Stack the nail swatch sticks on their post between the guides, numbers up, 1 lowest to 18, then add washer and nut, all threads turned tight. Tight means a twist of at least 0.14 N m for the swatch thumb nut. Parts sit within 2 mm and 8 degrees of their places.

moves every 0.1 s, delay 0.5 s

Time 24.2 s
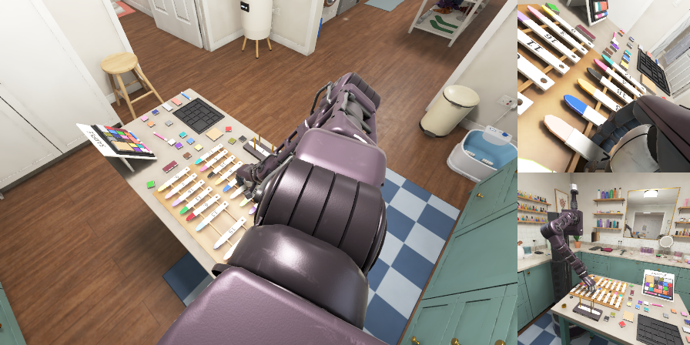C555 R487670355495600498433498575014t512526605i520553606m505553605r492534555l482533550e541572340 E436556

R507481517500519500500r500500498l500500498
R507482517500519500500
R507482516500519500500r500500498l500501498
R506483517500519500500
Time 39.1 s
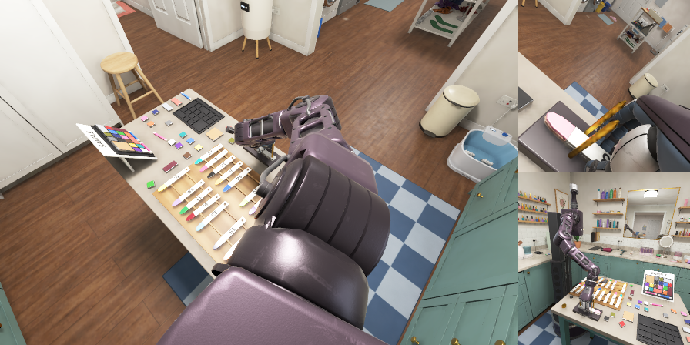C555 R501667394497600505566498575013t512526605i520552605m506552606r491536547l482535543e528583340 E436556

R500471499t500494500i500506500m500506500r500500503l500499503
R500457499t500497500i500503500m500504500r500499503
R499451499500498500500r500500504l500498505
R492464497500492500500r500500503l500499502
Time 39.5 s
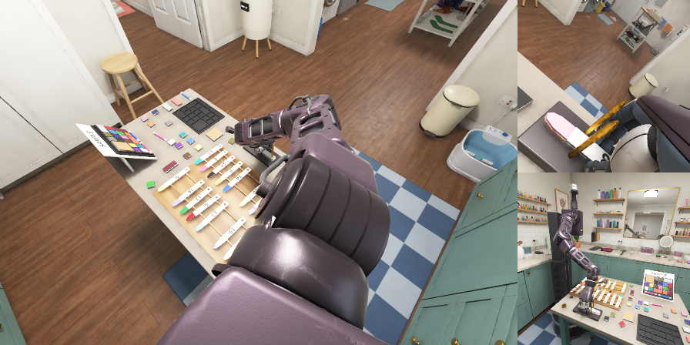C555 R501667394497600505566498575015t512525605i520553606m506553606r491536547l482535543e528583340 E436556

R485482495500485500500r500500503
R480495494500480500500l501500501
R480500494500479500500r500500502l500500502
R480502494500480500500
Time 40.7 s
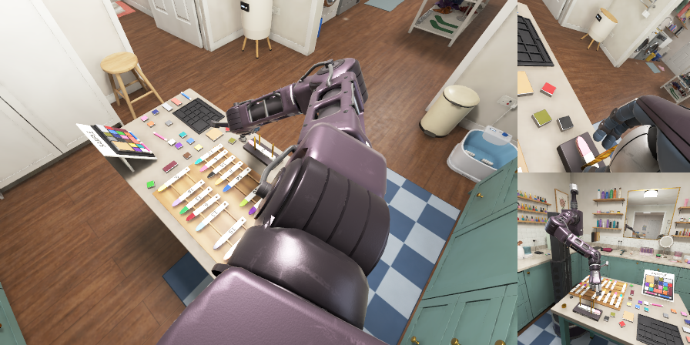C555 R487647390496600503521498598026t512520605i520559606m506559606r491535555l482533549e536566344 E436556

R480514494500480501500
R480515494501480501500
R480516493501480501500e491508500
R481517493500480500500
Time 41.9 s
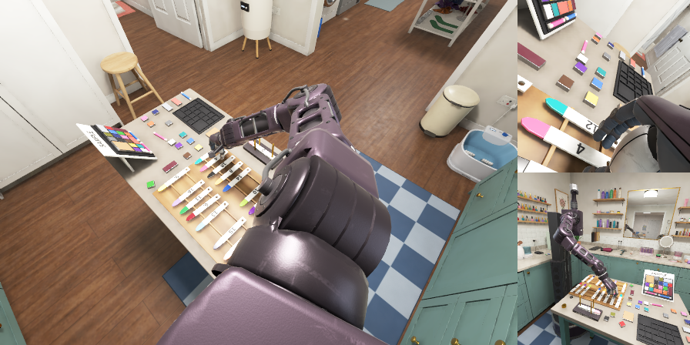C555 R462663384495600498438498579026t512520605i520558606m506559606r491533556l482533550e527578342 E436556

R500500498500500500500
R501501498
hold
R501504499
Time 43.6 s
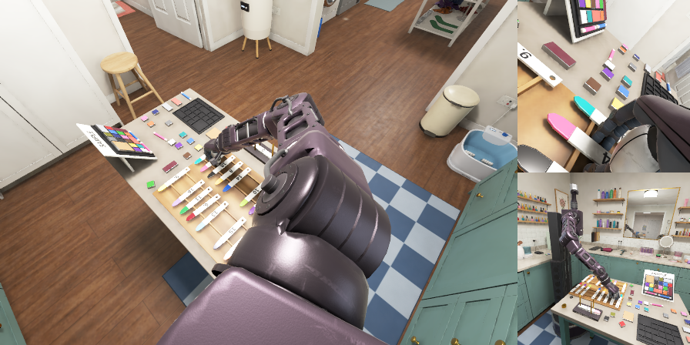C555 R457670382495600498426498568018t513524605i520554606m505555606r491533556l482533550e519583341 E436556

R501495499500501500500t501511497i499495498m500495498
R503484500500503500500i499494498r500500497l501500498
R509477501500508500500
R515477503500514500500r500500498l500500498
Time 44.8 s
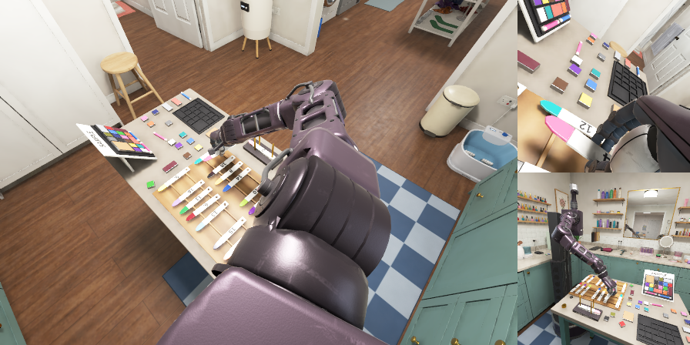C555 R465658384494600499446498584014t513526604i520552605m506552605r492533550l482533545e529576343 E436556

R520491504500520500500
R520493504500520500500
R520495504500520500500
R520497504500520499500r500501499l500501499
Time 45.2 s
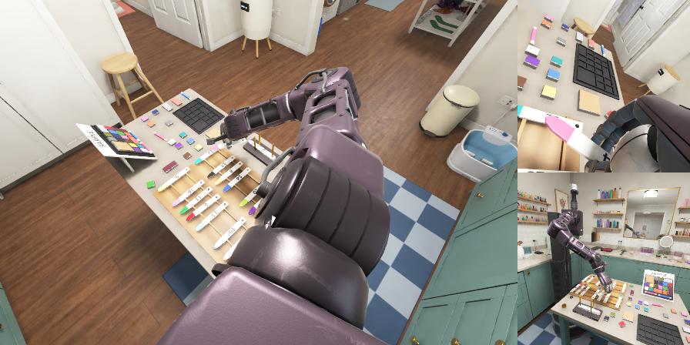C555 R473651386494600501472498596014t513526604i520552605m506552605r492533549l482533544e534570344 E436556

R520498504500520499500
R520499504500520500500
R520500505500520500500
R520500505500520500500r499501500
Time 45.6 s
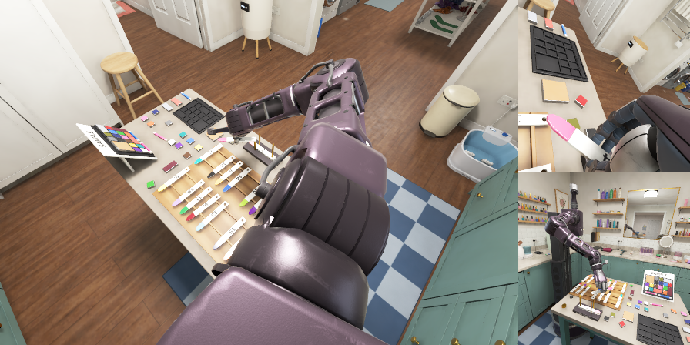C555 R481646389494600502501498600014t513526604i520552605m505552606r492534548l482534543e536566344 E436556

R519500504500520500500
R519500504500520499500
R517502503500518499500
R514503503500515500500
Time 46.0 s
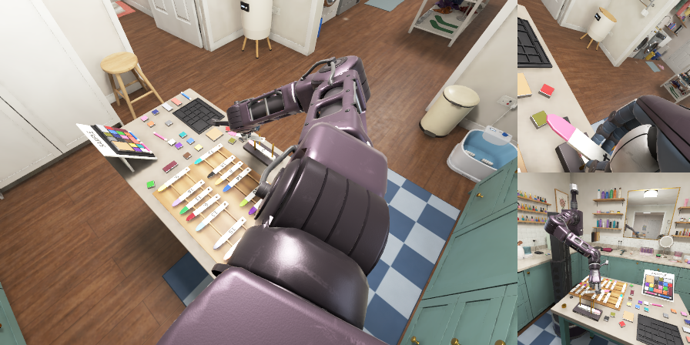C555 R489645391495600504529498596014t513526604i520552605m505552606r492535547l482535543e536565344 E436556

R509503501501510500500e498498501
R504502500e499496501
hold
hold
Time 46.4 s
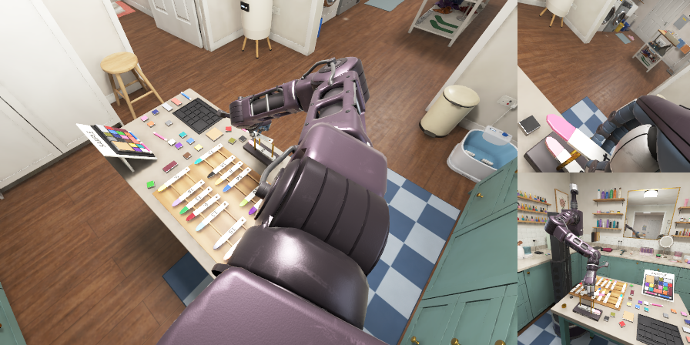C555 R497645393497600504555498583014t513526604i520552605m505552606r491536547l481535542e536566344 E436556

hold
R499504499499501500500
R499508500499502500500
R499511500
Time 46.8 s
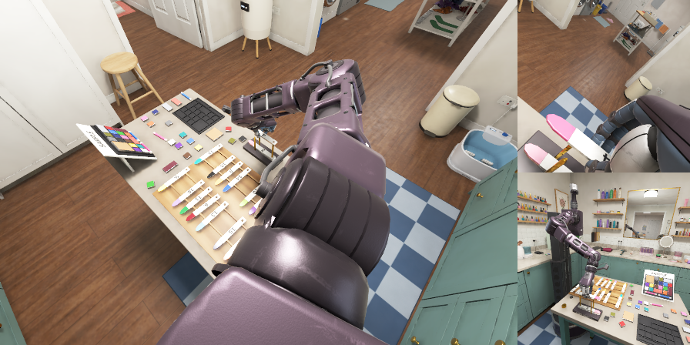C555 R501646394497600506567498574014t513526604i520552605m505552606r491536547l481535542e535567344 E436556

R500511500
R500510499
R500508499
R500506498
hold
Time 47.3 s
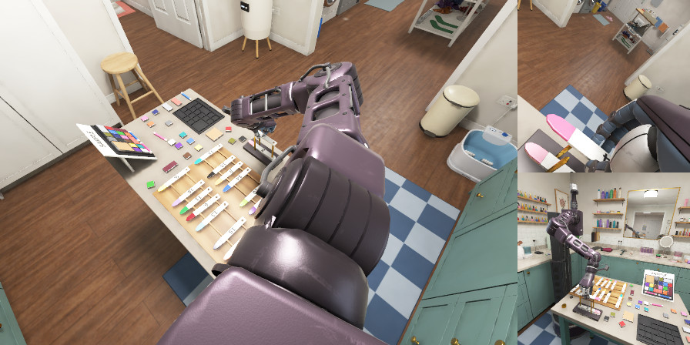C555 R501648394498600505568498573014t513526604i520552605m505552606r491536547l481535542e534568344 E436556

hold
hold
R500507499
R500515499
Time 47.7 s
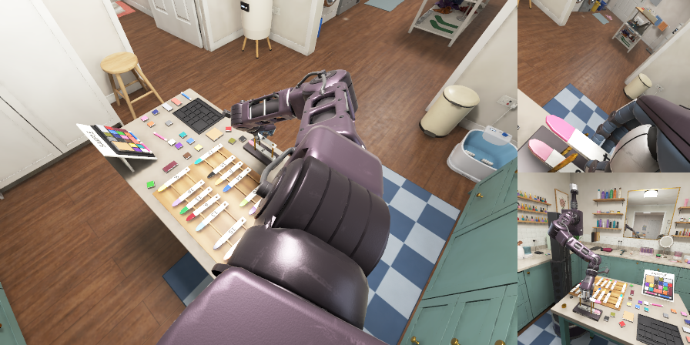C555 R501651395498600505568498573014t513526604i520552605m505552606r491536547l481535542e533572343 E436556

R500524499
R500528499
R500526499
R500520499
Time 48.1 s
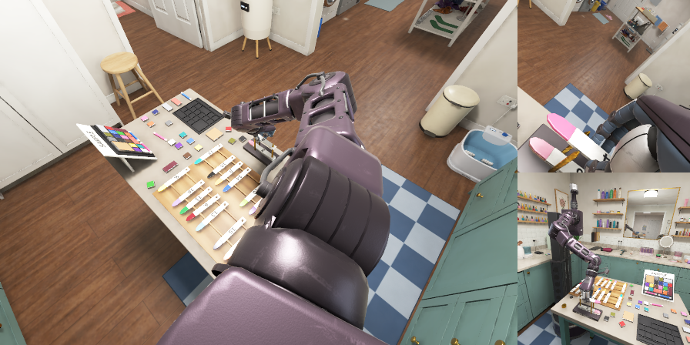C555 R501652395498600505568498573014t513526604i520552605m505552606r491536547l481535542e533572343 E436556

R500512499
hold
hold
hold
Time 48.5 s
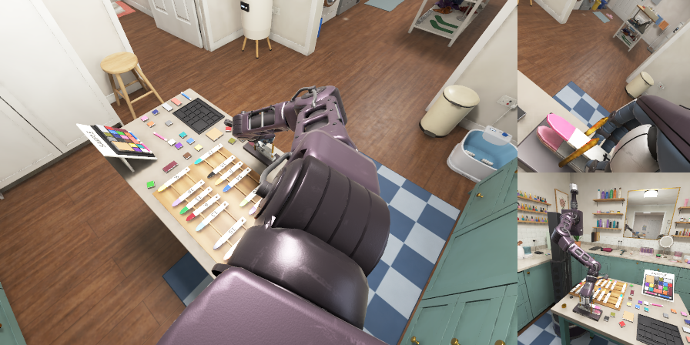C555 R501662394498600505568498573014t513526604i520552605m505552606r491536547l481535542e530579342 E436556

Rt500505499i500497499m500497499
R500499499t499500500i500499500m500499500
Rt500498500i500502500m500502500
R500497499t500496500i500504500m500505500
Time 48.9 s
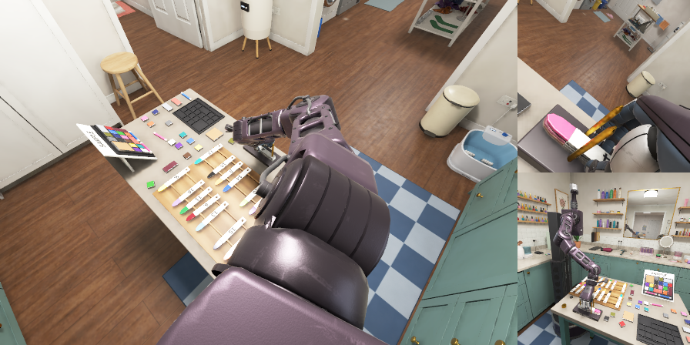C555 R501666395498600505568498573014t513526604i520552605m505552606r491536547l481535542e527583340 E436556

R500486499t500495500i500506500m500507500r500500501l500500501
R501471499m500505500r501498503l501498504
R501457498500499500500t500498500r500499505l500499503
R501452495500497500500m500500499r500499503l501499505
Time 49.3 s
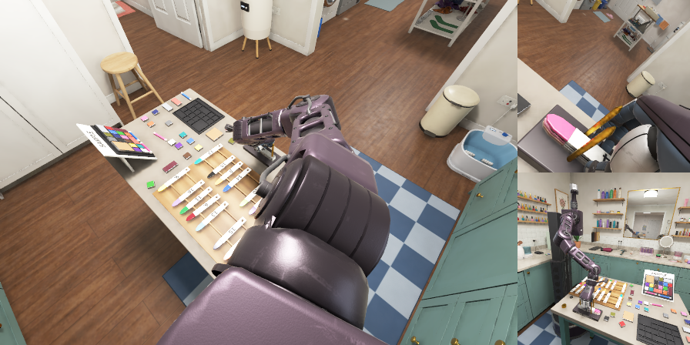C555 R501666394498600505568498573015t512525605i520553606m505553606r491536547l481535542e528583340 E436556

R502467486500490500500l500499503
R503486477500483500500r500500502l501499503
R504498472500480500500
R505501472500480500500
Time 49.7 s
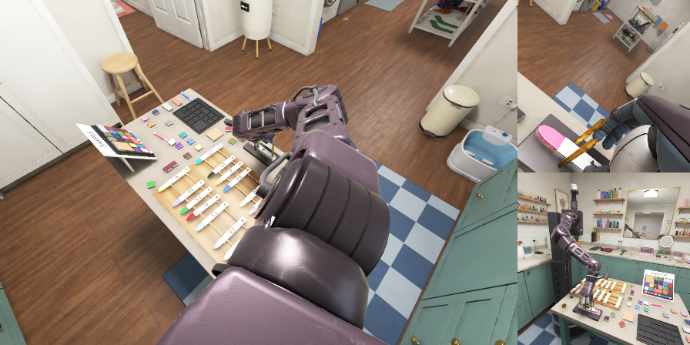C555 R501658394498600505568498573026t512520605i520558606m505559606r492534549l482534545e530578342 E436556

R504502472499480500500r500500502l500500501
R504502472499480500500
R504502471500479500500r500500502
R504503472500479500500
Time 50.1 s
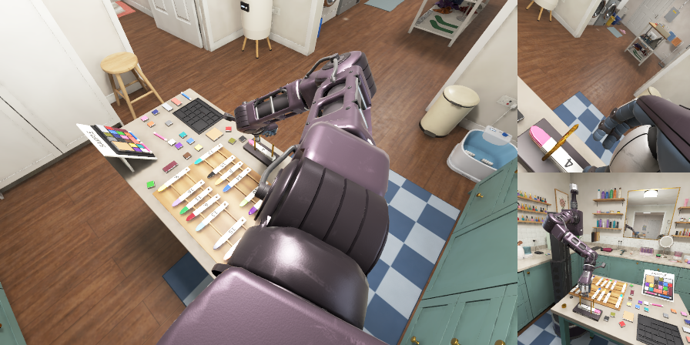C555 R502646388497600505555497584026t512520605i520559606m505559605r491534552l482533549e538563344 E436556

R504505472500480500500
R504507472500480500500
R504509472500480500500
R504510472500480500500
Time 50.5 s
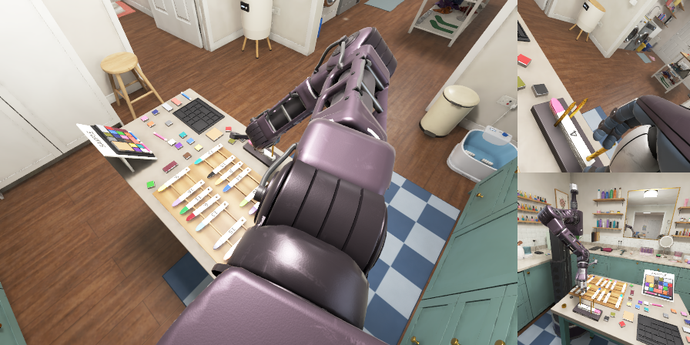C555 R504647377496600504529498596026t512520605i520559606m505559605r492534554l482533550e541554344 E436556

R504512471499480500500
R504514472500480500500
R504517472500479500500
R504518473500479500500
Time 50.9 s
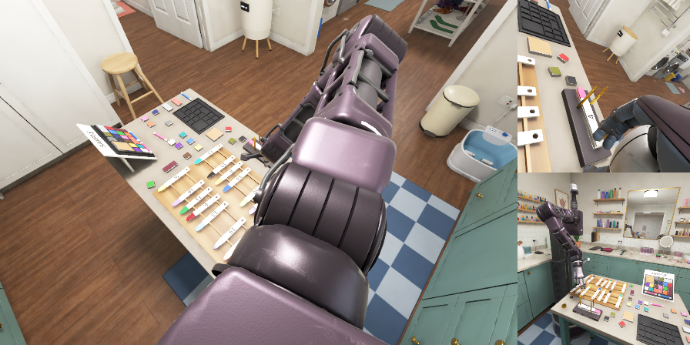C555 R505649366495600503500497600026t512520605i520559606m505559605r492534555l482533550e542550344 E436556

R504518473500480500500
R504518472500480500500
R503518472500480500500
R504518473500480500500
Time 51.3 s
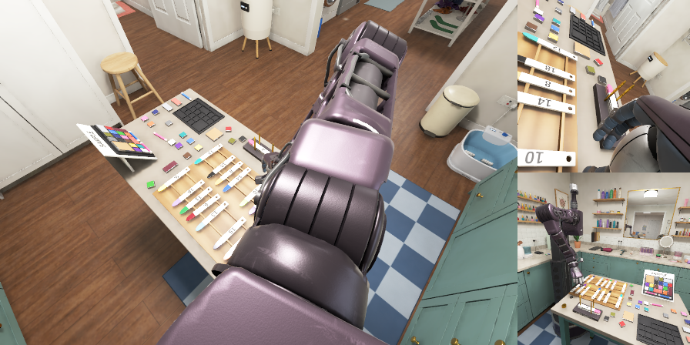C555 R507654354495600501471497596026t512520605i520559606m505559605r492534555l482533550e543551343 E436556

R503516477500483500500
R502512482500487500500
R501507489500492500500
hold
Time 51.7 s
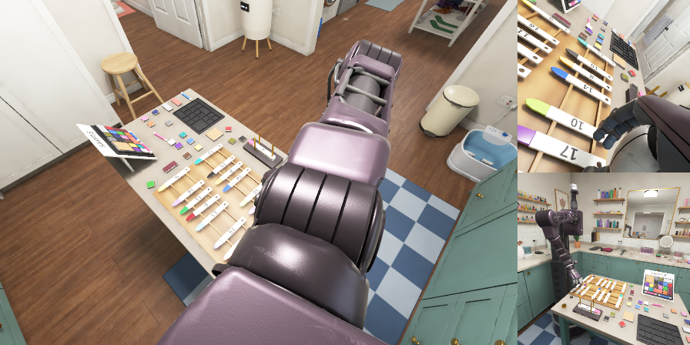C555 R509661343495600500444498583026t512520605i520559606m505559605r492534555l482533550e544558342 E436556

hold
hold
hold
hold
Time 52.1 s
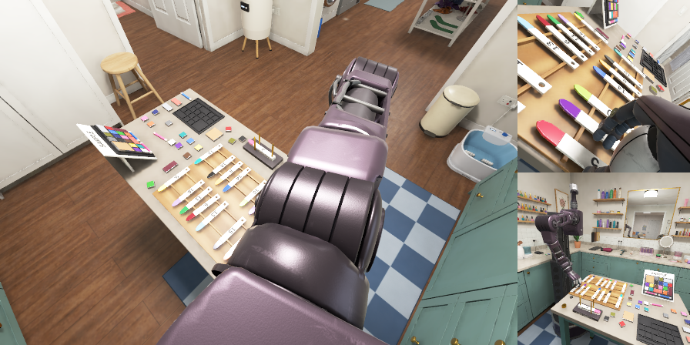C555 R510667334495600498427497568026t512520605i520559606m505559605r492534555l482533550e546563340 E436556

R499501500
hold
R499501500
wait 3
R500507499
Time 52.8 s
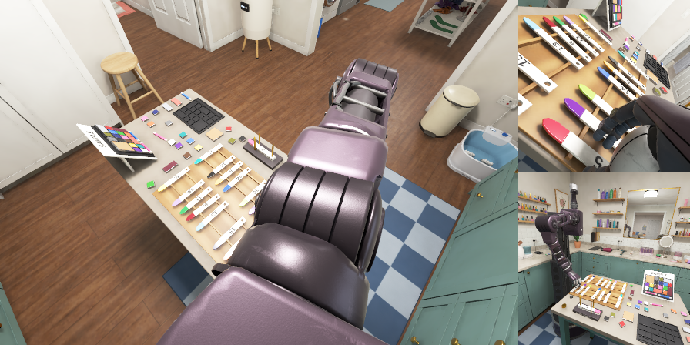C555 R510667334495600498426498568026t512520605i520559606m505559605r492534555l482533550e546564340 E436556

R500512499
R499510499
hold
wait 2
Rt500506500i499494500m500495500
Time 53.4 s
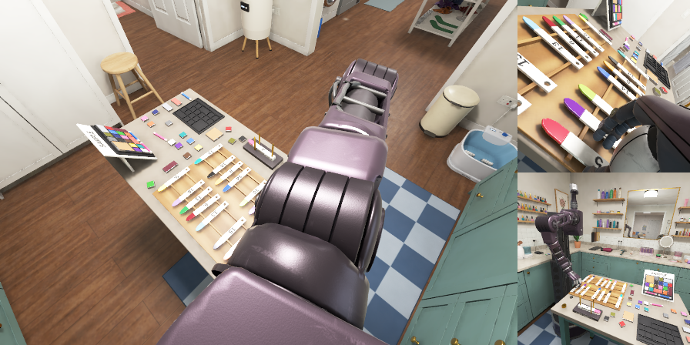C555 R510668334495600498426498568026t512520605i520559606m505559605r492534555l482533550e546565340 E436556

hold
Rt500506500i500493500
Rt500505500i500493500m500495500
Rt500500499i500498499m500495500
Rt500500499m500497500
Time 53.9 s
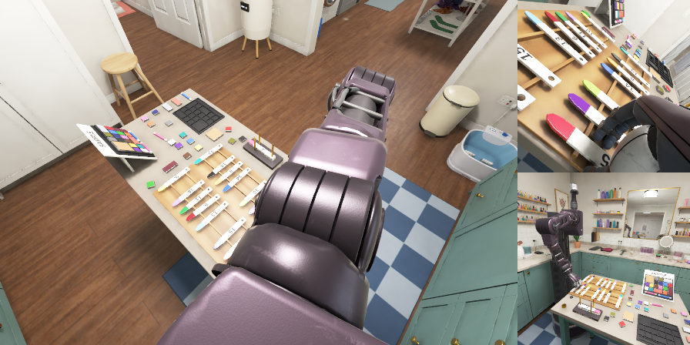C555 R509670334495600498426498568026t512520605i520559606m505559605r492534555l482533550e546567339 E436556

Rt501507498i499496499m500499499
Rt501513497i499494499m500499499r500500497l501500498
R500495501500502500500t501513497m500498498
R500483503500504500500i499494498m500497498
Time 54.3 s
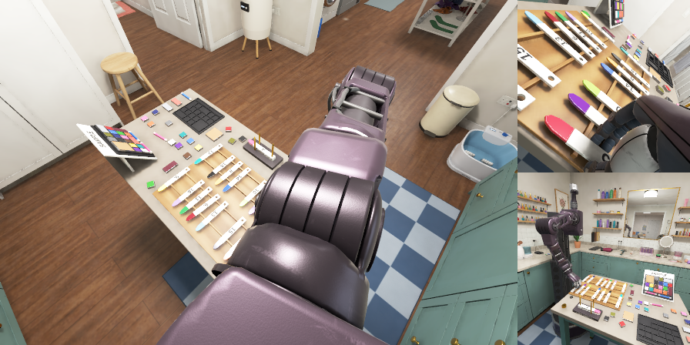C555 R509670334495600498426498568015t512525605i520552606m505553605r492534555l482533550e546567340 E436556

R498477510500508500500t502510498i499493498m500496498r500500498l501500498
R497478518500513500500r500500498
R496481524500518500500r500500498l500500498
R496481526500520500500
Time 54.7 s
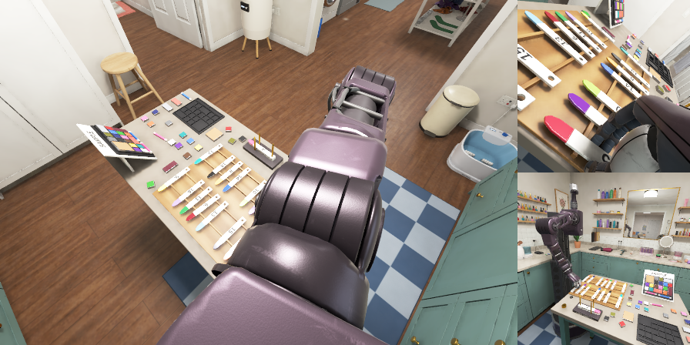C555 R509670334495600498427498568014t512526604i520552606m505553605r492534554l482533549e546567339 E436556

R496482526500520500500r500500498l500500498
R496483526500520500500
R496484526500520500500
R496484526501520500500r500501498l500501499
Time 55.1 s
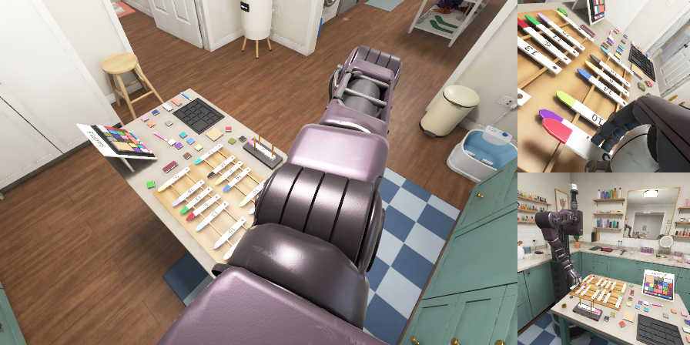C555 R509662338495600499435498576014t512526605i520552606m505553605r492534552l483533547e545559342 E436556

R496486526501520500500
R496489526500520500500
R496491526500520500500
R496493526500520500500
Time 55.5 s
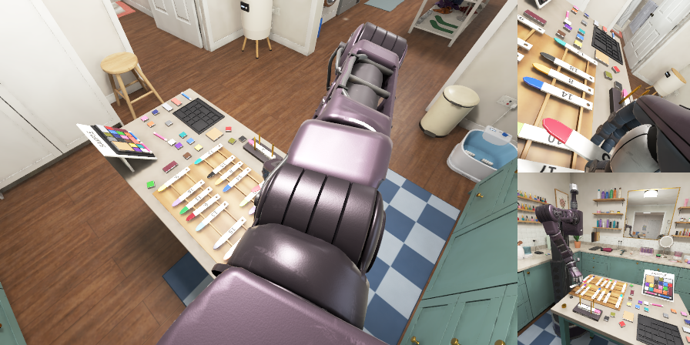C555 R507653351495600500462498593014t512526605i520552606m505553605r492534549l482533545e544552343 E436556

R496495526500520500500
R496497526501520500500
R496499525501520500500
R496500525500520500500
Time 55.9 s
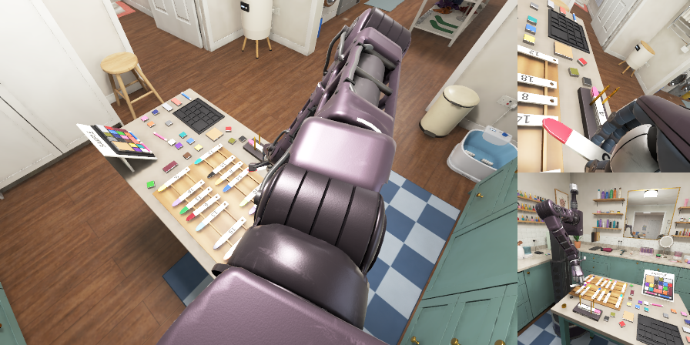C555 R506648361495600501487498599014t512526605i520552606m505553605r492535548l482534544e543547344 E436556

R496500526500520500500
R496500527501520500500
R496500526501520500500
R496500526500520500500
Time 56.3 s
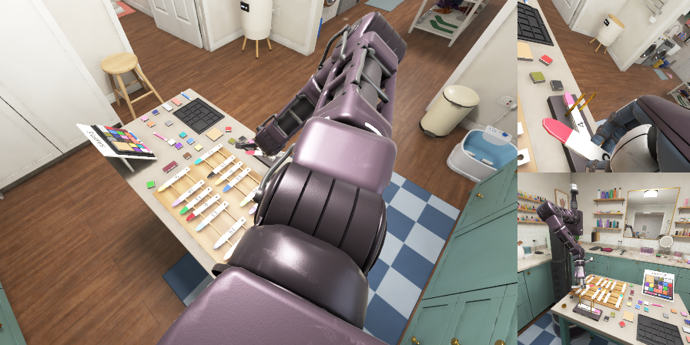C555 R504646374495600503519498598014t512526605i520552606m505553605r492535548l482534544e542549344 E436556

R496501523500518500500
R497503518500514500500
R498503512501509500500e491509501
hold
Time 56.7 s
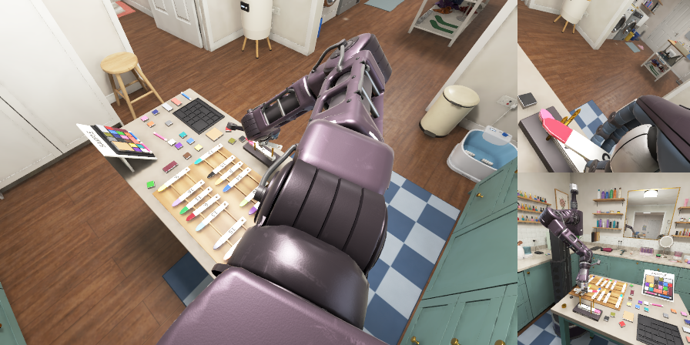C555 R503645385496600505546498589014t512526605i520552606m505553605r492535548l482534544e541557344 E436556

R500500500501501500500
hold
hold
hold
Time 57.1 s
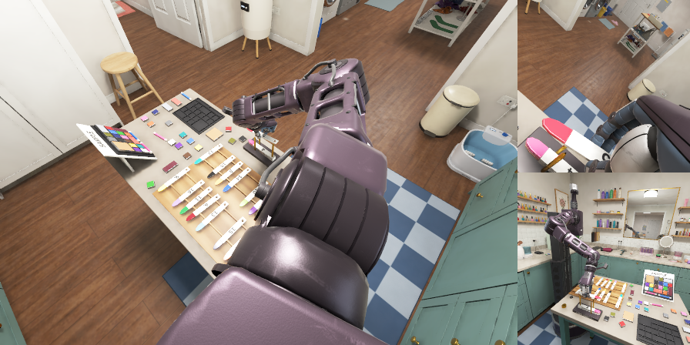C555 R501646394497600504566499575014t512526605i520552606m505553605r492535548l482534544e536566344 E436556

hold
hold
R501500499
hold
hold
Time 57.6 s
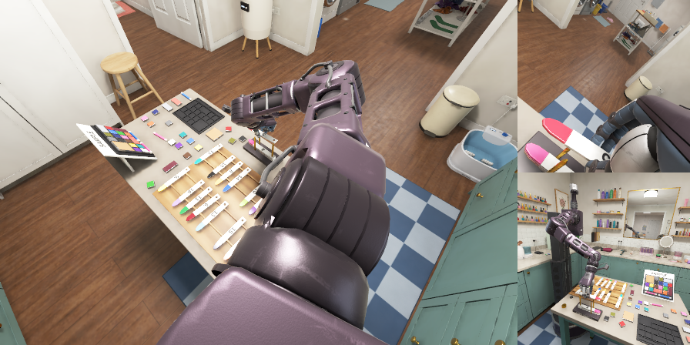C555 R501646395497600505567498574014t512526605i520552606m505553605r492535548l482534544e535567344 E436556

hold
R500506498501503501500
R501511498502506502500
R501512498501505502500
R500511498
R499510499
R500509499
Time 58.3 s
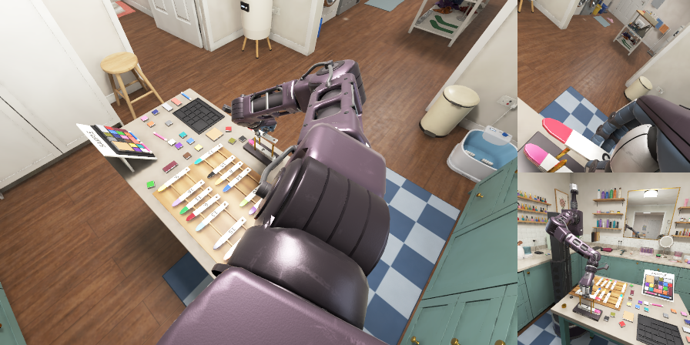C555 R501646395497600505567498574014t512526605i520552606m505553605r492535548l482534544e535567344 E436556

R500506499
hold
hold
hold
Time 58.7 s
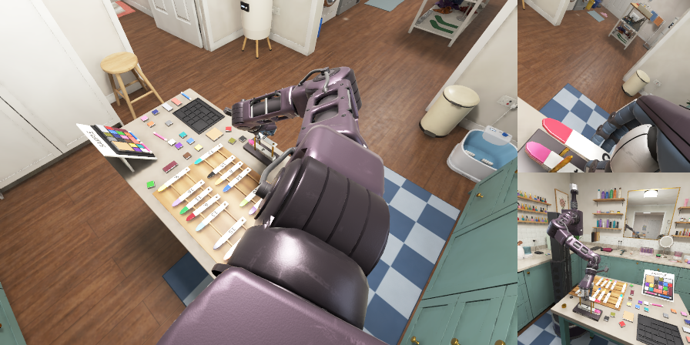C555 R501650394495600507571499570014t512526605i520552606m505553605r492535548l482534544e534570343 E436556

R500512499
R500524499
R500531499
R500529499
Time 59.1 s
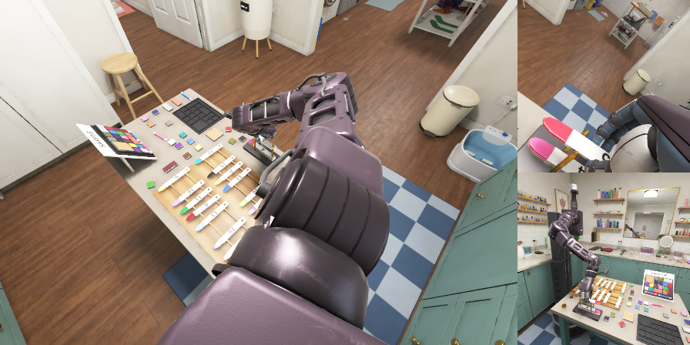C555 R501653394495600507571499570014t512526605i520552606m505553605r492535548l482534544e533572343 E436556

R500518499
R500507499
hold
hold
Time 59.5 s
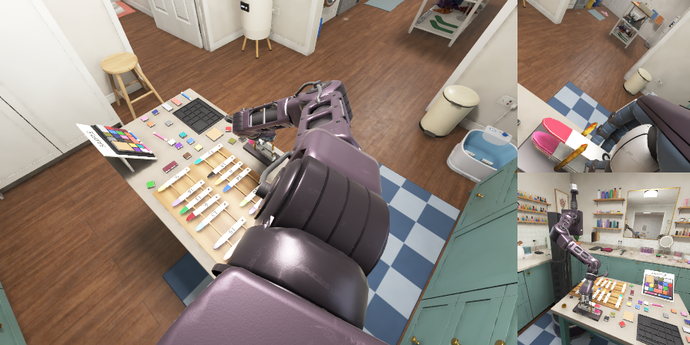C555 R501659394495600507571499570014t512526605i520552606m505553605r492535548l482534544e532576342 E436556

Rt501508498i500495499m500497500r500501499l500501499
R500500499t500503500i500498500m500499500l500501500
R500499499t500499500i500501500m500501500r500499500l500500501
R500497499t500497500i499503500m500503500r500499501l500499501
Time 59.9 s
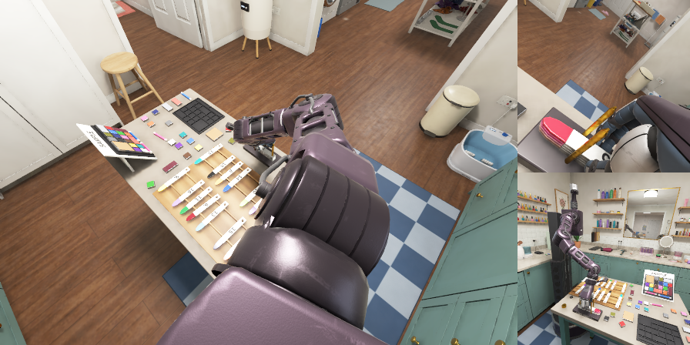C555 R501665394495600507571499570014t512526605i520552606m505553605r492535548l482534544e529582340 E436556

R500486499t500495499i500505499m500505499
R500473499t500494499i499507499m500507500r500500503l501499502
R499458498500499500500t500496500i500505499m500503500l501499503
R496453494500496500500t500499500i500502500r500501504
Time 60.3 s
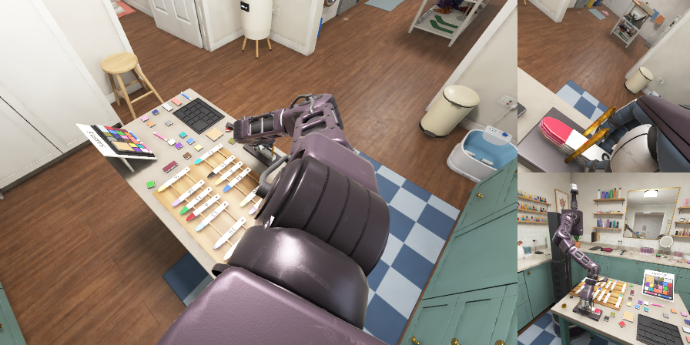C555 R501665394495600507571499570015t512525605i521552607m505553606r492535547l482535543e529582340 E436556

R490468485500490500500r500500504
R483488477500484499500m500499500r500499504l500500501
R479499473500481499500l500500501
R478502473500480500500l500500501
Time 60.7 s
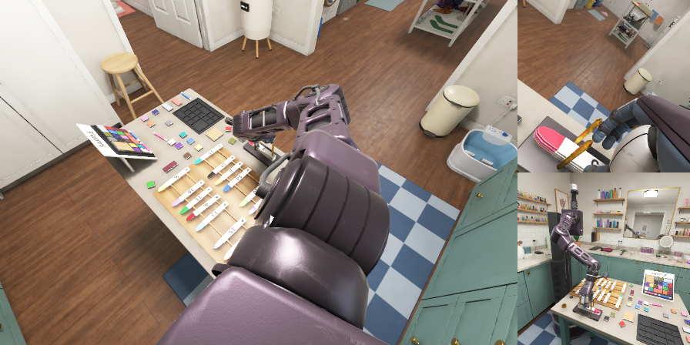C555 R501657394495600507571498570026t512520604i520558606m505559605r492534550l482533545e531578341 E436556

R479502473500480500500l500500501
R479502472500480500500l500500502
R479502472500480500500
R479503472500480500500
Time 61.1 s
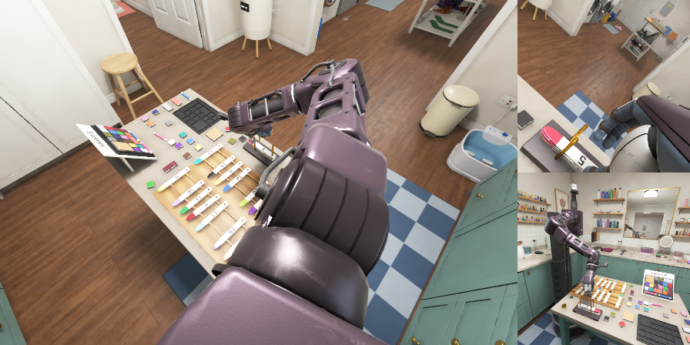C555 R497646389495600507562498579026t512520605i520559606m505559605r492534554l482533547e536566344 E436556

R479505473500480499500
R479507473500480499500
R479509472500480500500
R479510472500480500500e496506500
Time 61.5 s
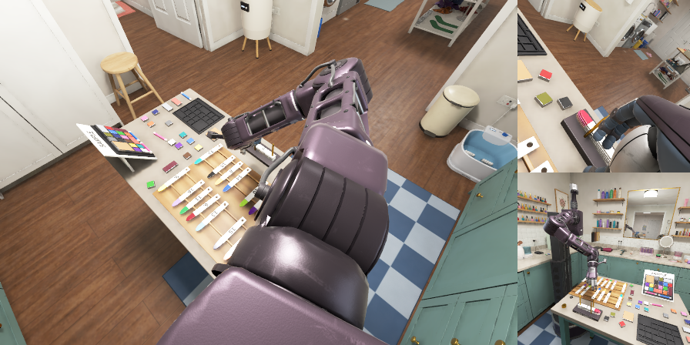C555 R488647378494600505537497593026t512520605i520559606m505559605r492533555l482533549e537566344 E436556

R479512472500480500500
R478514473500480500500
R479516473500480500500
R479517473500480500500
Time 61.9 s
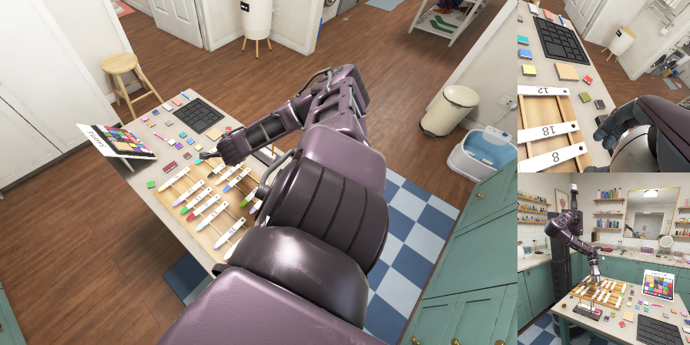C555 R478649366494600503505497600026t512520605i520559606m505559605r492533555l482533550e537569343 E436556

R479518472500480500500
R479518472500480500500
R479518473500480499500
R479518474500481500500
